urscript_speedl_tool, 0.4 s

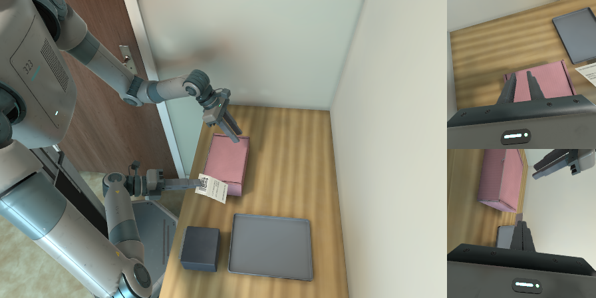R -134 858 532, 93 31 20, 32 -95 -5, 0. L 7 856 737, 49 85 -17, -29 -2 -96, 30. Base. Camera 1794, -4 78 62, 100 5 0

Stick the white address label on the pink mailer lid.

speedl(in_tool([0.195, 0.009, 0.118, -0.10, -0.04, -0.04]), a=5) # right
rq_move(255) # right
speedl(in_tool([-0.001, 0.001, 0.001, 0.00, 0.00, 0.00]), a=5) # left
rq_move(196) # left
set_base([0.000, 0.000, 0.000])
